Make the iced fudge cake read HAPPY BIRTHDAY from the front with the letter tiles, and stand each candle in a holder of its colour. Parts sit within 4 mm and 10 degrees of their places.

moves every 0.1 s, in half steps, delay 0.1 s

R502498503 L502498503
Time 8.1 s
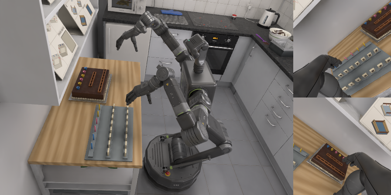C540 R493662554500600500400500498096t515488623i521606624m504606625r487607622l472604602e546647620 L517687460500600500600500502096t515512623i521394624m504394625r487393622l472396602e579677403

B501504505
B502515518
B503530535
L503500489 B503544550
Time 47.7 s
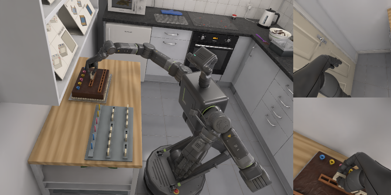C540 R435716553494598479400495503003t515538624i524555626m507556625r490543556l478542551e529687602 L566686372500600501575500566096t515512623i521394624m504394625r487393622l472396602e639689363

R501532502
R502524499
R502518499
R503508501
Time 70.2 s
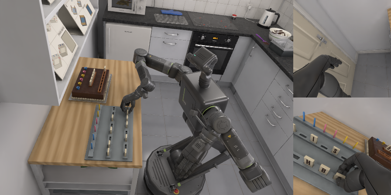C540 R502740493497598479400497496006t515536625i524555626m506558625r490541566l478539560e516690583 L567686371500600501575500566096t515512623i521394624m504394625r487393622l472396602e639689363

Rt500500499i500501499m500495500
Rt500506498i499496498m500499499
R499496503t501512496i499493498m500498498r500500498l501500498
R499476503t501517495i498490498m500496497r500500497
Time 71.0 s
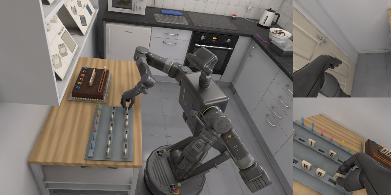C540 R501731496497598479400497496003t515537625i524554626m507556625r490541563l479540556e517686585 L567687371500600501575500566096t515512623i521394624m504394625r487393622l472396602e639689363

R451466592500502500500
R446480602t502515494i498491496r500500497l500500498
R446482602
R445484600r500501497l500501498e564510569
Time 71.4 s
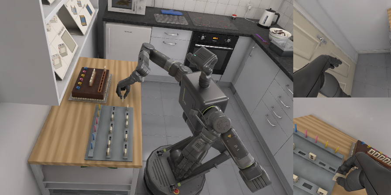C540 R490724516497598479400497497003t515537624i524554626m506556625r490540559l479540553e530687605 L567686372500600501575500566096t515512623i521394624m504394625r487393622l472396602e639689363

R446482599e562506558
R446482599500502500500
R446482599t503516495r500501498l500501499
R445484600
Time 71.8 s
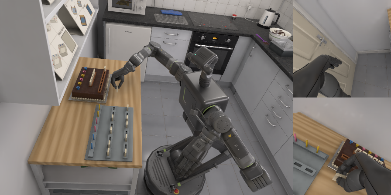C540 R479721536498598479400497498003t515537624i524554626m506556625r490542557l478541552e542689615 L567686372500600501575500566096t515512623i521394624m504394625r487393622l472396602e639689363

R445482600499502503500
R445482600
R445482600
R445482600
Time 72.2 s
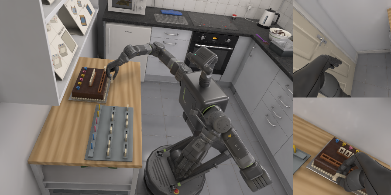C540 R469718553497598479400496498003t515537625i524554626m506556625r490542556l478542551e548690619 L567686372500600501575500566096t515512623i521394624m504394625r487393622l472396602e639689363

R446484599
R445482598
R448482594
R457486579500502500500
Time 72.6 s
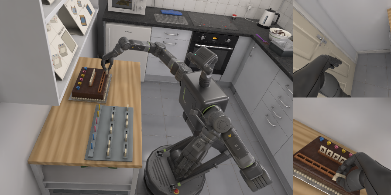C540 R456714576497598479400496499003t515537625i524554626m506556625r490542556l478542551e550691620 L567686372500600501575500566096t515512623i521394624m504394625r487393622l472396602e639689363

R470490554
R485494528
hold
hold
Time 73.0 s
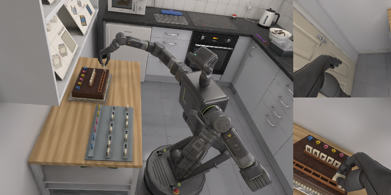C540 R452713583497598478400497499003t515537625i524554626m506556625r490542556l478542551e548691620 L566686372500600501575500566096t515512623i521394624m504394625r487393622l472396602e639689363

hold
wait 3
R501498497
hold
hold
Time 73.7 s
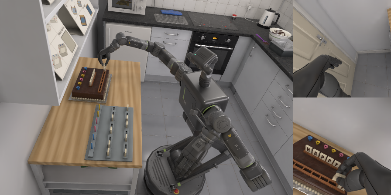C540 R452713583497598479400496499003t515537625i524554626m506556625r490542556l478542551e548691620 L567686372500600501575500566096t515512623i521394624m504394625r487393622l472396602e639689363

hold
R500504500500506500500
R501510502499512498500
R501518502499514498500
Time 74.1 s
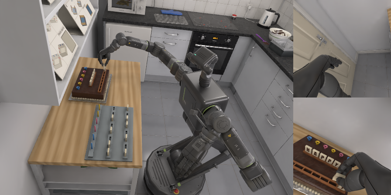C540 R452713583496598479400496502003t515537625i524554626m506556625r490542556l478542551e548691620 L567686372500600501575500566096t515512623i521394624m504394625r487393622l472396602e639689363

R503524501499514498500t504516495m499493496r500501500
R502536499
R500542500500504500500
R500538500
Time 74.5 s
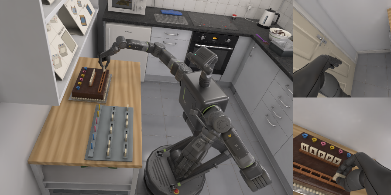C540 R452721583496598478400498510003t516537625i524554626m506556625r490543556l478542551e550692621 L567686372500600501575500566096t515512623i521394624m504394625r487393622l472396602e639689363

R500524500
R502512499
hold
hold
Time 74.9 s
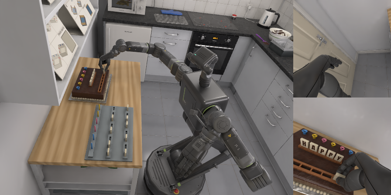C540 R452724583495598478401497510003t516537625i524554626m505556625r490543556l478542551e550693621 L567686372500600501575500566096t515512623i521394624m504394625r487393622l472396602e639689363

hold
R500502500t501508498i499495499m500497499
R500504500t500501500i500499500m500499500
Rt500499500i500501500m500501500
R500500500t500499500i500502500m500502500
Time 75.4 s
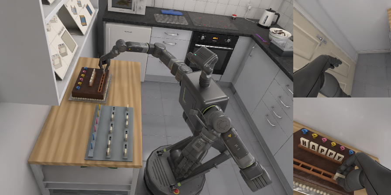C540 R452725583495598478401497510005t515535625i525554626m506556625r490543556l478542551e551693621 L567686372500600501575500566096t515512623i521394624m504394625r487393622l472396602e639689363

Rt500498499i500503499m500502499
Rt500498500i500503500m500503500
Rt500494499i499509499m500508500r500499502l501498502
R501496497m500506501r500498506l500499503
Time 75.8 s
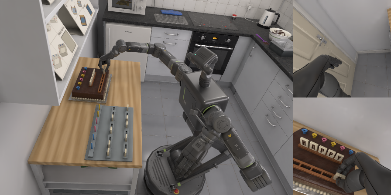C540 R452725583495598478401497510011t515533625i525558626m506560625r490543556l478542551e551693621 L567686372500600501575500566096t515512623i521394624m504394625r487393622l472396602e639689363

R502476492r500499505l501498506
R504456483t500499500i500501500m501500500r500499503
R509456457r500500502l500500503e486484492
R514472428500498500500r500500502l500500502
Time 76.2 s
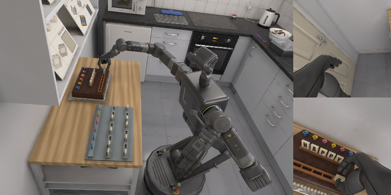C540 R453721581495598478401497510021t515529624i524565625m506565625r490541562l479539557e550693621 L566686372500600501575500566096t515512623i521394624m504394625r487393622l472396602e639689363

R517488402r500500502l500500502
R518498390500498500500r500500502
R520504384500498500500r500500502
R521504383500496500500e458486470
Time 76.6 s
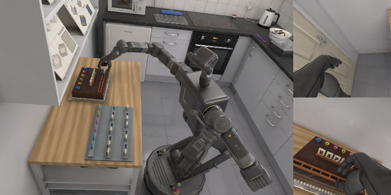C540 R456718564495598479400497509020t515529624i524564625m507564625r490541564l478539559e545690617 L567686372500600501575500566096t515512623i521394624m504394625r487393622l472396602e640689363

R521504383r500499501e452484461
R521502386500498500500e453482459
R520502384500498500500
R522504385500496500500
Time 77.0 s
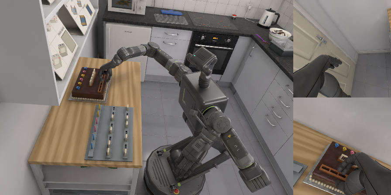C540 R460719538496598479400497507020t515529624i524564625m507564625r490540566l478539559e533687607 L566686372500600501575500566096t515512623i521394624m504394625r487393622l472396602e639689363

R523506386
R521502386500496500500
R521504386
R521504386500498500500e451484422
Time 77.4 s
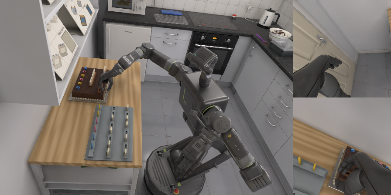C540 R465720514496598479400497504020t515529624i524564625m507564625r490540566l478539559e522685594 L566686372500600501575500566096t515512623i521394624m504394625r487393622l472396602e639689363

R521504386500498500500e455480413
R521502386500496500500
R521500386
R522504387
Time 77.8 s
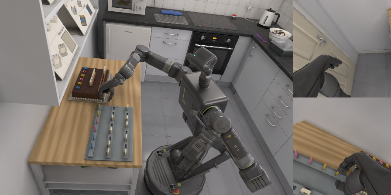C540 R468721494497598479400497503020t515529624i524564625m507564625r490540566l478539559e516682580 L566686371500600501575500566096t515512623i521394624m504394625r487393622l472396602e639689363

R522504387498498501500
R522502387498496501500
R521504390
R522504387500498500500
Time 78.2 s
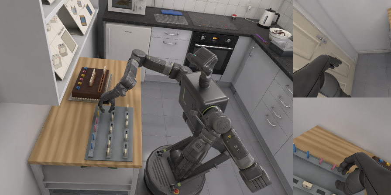C540 R473722471497598479400497501020t515529624i524564625m507564625r490540566l478539559e511681560 L566687371500600501575500566096t515512623i521394624m504394625r487393622l472396602e639689363

R522506387501496502500
R522510387
R523516389498496501500
R522520392
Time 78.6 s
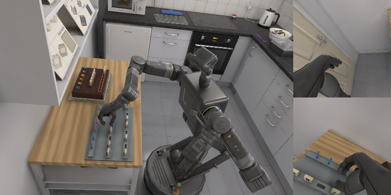C540 R477724447497598480400497499020t515529624i524564625m507564625r490540566l478539559e511681537 L566686371500600501575500566096t515512623i521394624m504394625r487393622l472396602e639689363

R520524393498498501500
R520528396
R516528417
R513520442
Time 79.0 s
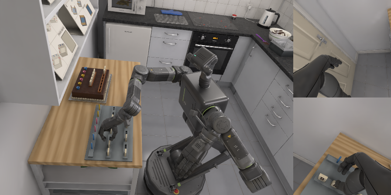C540 R482730423498598479400497497020t515529624i524564625m507564625r490540566l478539559e519685511 L566686371500600501575500566096t515512623i521394624m504394625r487393622l472396602e639689363

R506510472
R503502493498498501500
hold
hold
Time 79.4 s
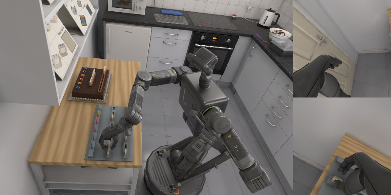C540 R483733417498598479400497497020t515529624i524564625m507564625r490540566l478539559e521687508 L566686371500600501575500566096t515512623i521394624m504394625r487393622l472396602e639689363

hold
hold
hold
R502496503
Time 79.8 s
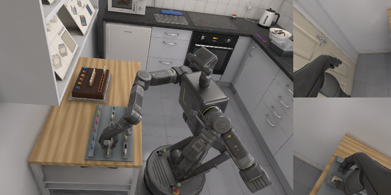C540 R483733417498598479400497497020t515529624i524564625m507564625r490540566l478539559e521687508 L566686371500600501575500566096t515512623i521394624m504394625r487393622l472396602e639689363

hold
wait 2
R500512504
R500528504t500503500i500498500m500497500
R500536504t500505500i500496500m500495500
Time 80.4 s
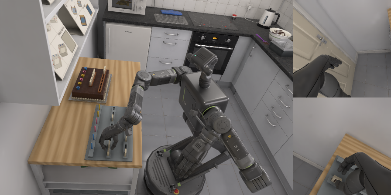C540 R483734417498598479400497496020t515529624i524564625m507564625r490540566l478539559e521687508 L566686371500600501575500566096t515512623i521394624m504394625r487393622l472396602e639689363

R502532503t500505500i500496500m500495500
R502520503t500505500i500495500m500495500
Rt500504500i500495500m500495500
Rt500504500i500495500m500495500
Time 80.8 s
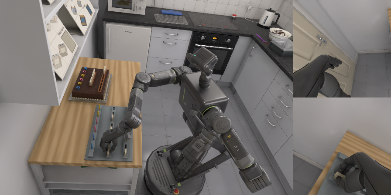C540 R483740418497598479400497497007t515535624i524558625m507557625r490540566l478539559e520690508 L566686371500600501575500566096t515512623i521394624m504394625r487393622l472396602e639689363

Ri500495500m500495500
Rt500503499i499499499m500499499
R501494502t501509497i499497499m499497498r500500499l500500499
R501476502t501515495i498496498m499495497r500500497l501500497
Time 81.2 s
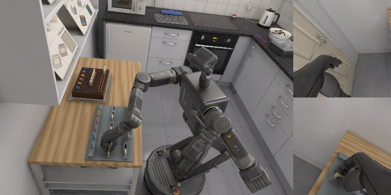C540 R483740418497598479400497497005t515535625i524556625m507556626r490540566l478539559e520690508 L566686371500600501575500566096t515512623i521394624m504394625r487393622l472396602e639689363

R501452506t501515495i499494498m499493497
R499434522i499492497m499492496r500500497l501501497
R494430544503502501500r500500497l501500498
R486446575r500500497l500500498
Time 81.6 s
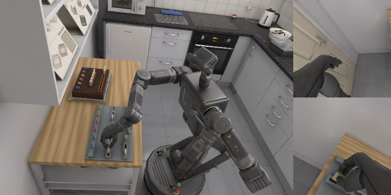C540 R482731420497598479400496497003t515537624i524556625m506555625r490540562l479540556e520686510 L566687371500600501575500566096t515512623i521394624m504394625r487393622l472396602e639689363

R483468600r500500497l500500498
R480486616499500498500
R480488616r500501497l500501498
R479488614
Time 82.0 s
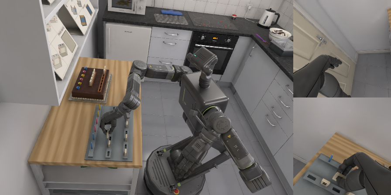C540 R478725442497598479400497497003t515537624i524556625m506555625r491540558l479540553e512681533 L566686372500600501575500566096t515512623i521394624m504394625r487393622l472396602e639689363

R481488613500500500500
R481488613m500493497r499501499l500501499
R481488613
R479488614
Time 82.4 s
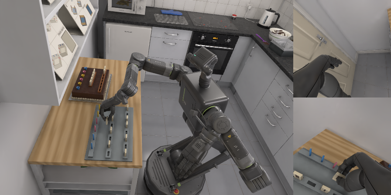C540 R474723462497598479400496497003t515537624i524556625m506555625r490541557l478541552e510680549 L566686371500600501575500566096t515512623i521394624m504394625r487393622l472396602e639689363

R481488613500502500500r500502499l500500499
R480486616
R481486613
R479486614
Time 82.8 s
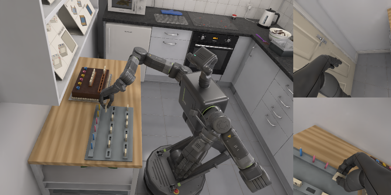C540 R469720487497598479400496498003t515537624i524556625m506555625r490543556l478541551e514681576 L566686371500600501575500566096t515512623i521394624m504394625r487393622l472396602e639689363

R481488613
R479488614
R481490613
R479490614502502499500
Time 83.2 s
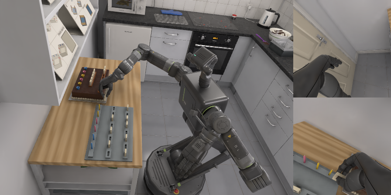C540 R465719507497598479400496498003t515537624i524556625m506555625r490543556l478541551e520683589 L566686371500600501575500566096t515512623i521394624m504394625r487393622l472396602e639689363

R481488613
R479488614
R481488613
R481488613
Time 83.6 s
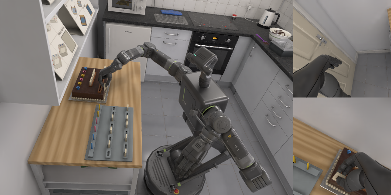C540 R461716532497598479400497499003t515537624i524556625m506555625r490543556l478541551e532687606 L566686372500600501575500566096t515512623i521394624m504394625r487393622l472396602e639689363

R479488614
R481488613
R480488611498502501500
R480488611
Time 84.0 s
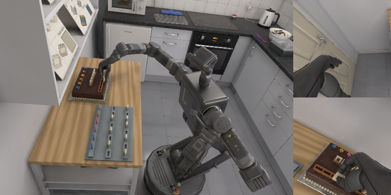C540 R457714552497598479400497499003t515537624i524556625m506555625r490543556l478541551e539689613 L566686372500600501575500566096t515512623i521394624m504394625r487393622l472396602e639689363

R481490609
R484490588
R488492564
R494496532
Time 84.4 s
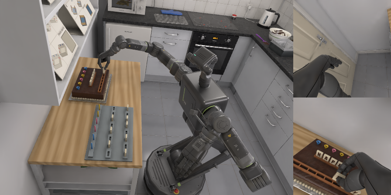C540 R453713573496598479400496500003t515537624i524556625m506555625r490543556l478541551e546690618 L567686372500600501575500566096t515512623i521394624m504394625r487393622l472396602e639689363

R499498513
hold
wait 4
R501498497
hold
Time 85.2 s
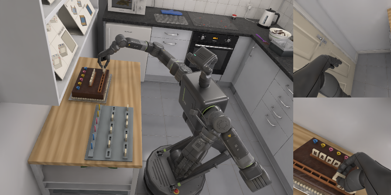C540 R453713575496598479400496500003t515537624i524556625m506555625r490543556l478541551e546690618 L566686372500600501575500566096t515512623i521394624m504394625r487393622l472396602e639689363

hold
hold
R499518498
R499536498
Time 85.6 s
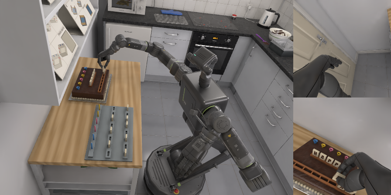C540 R453713574496598479400496500003t515537624i524556625m506555625r490543556l478541551e546690618 L566686372500600501575500566096t515512623i521394624m504394625r487393622l472396602e639689363

R500548500
R500544500
R500536500e506498506
R500526500e507498503
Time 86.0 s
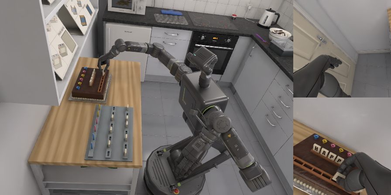C540 R452722574497598479400496500003t515537624i524556625m506555625r490543556l478541551e547692619 L566686372500600501575500566096t515512623i521394624m504394625r487393622l472396602e639689363

R503510501
R503504501
hold
hold
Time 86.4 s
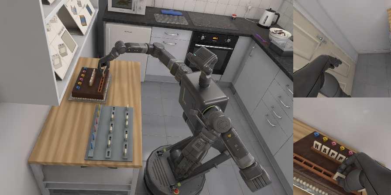C540 R453724574496598479400496500003t515537624i524556625m506555625r490543556l478541551e548692620 L567686372500600501575500566096t515512623i521394624m504394625r487393622l472396602e639689363

hold
R500500500t501507498i499496499m500496499
R500504500t499500500i500499500m500499500
Rt500499500i500501500m500501500
Rt500499500i500502500m500502500
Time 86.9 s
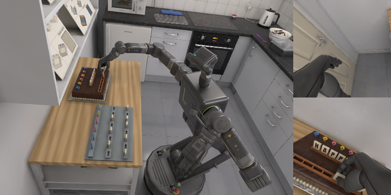C540 R452725574496598479400496500006t515535625i524556626m506556626r490543556l478541551e548692620 L567686372500600501575500566096t515512623i521394624m504394625r487393622l472396602e639689363

Rt500499500i500503500m500503500
Rt500498500i500503500m500503500
Rt500494500i500506500m500507500r500499504l500500502
R501494497l500499503
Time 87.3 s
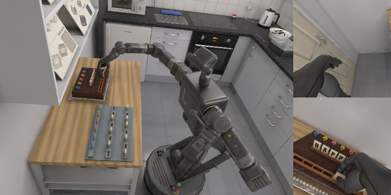C540 R452725574496598479400496500013t515533625i524560625m506561626r490543557l478541551e548692620 L567686372500600501575500566096t515512623i521394624m504394625r487393622l472396602e639689363

R503476493r500498507l501498506
R508456486i499502500r500500504
R518456465500498500500m500500499r500501503l500500503
R528468440r500500502l500500502
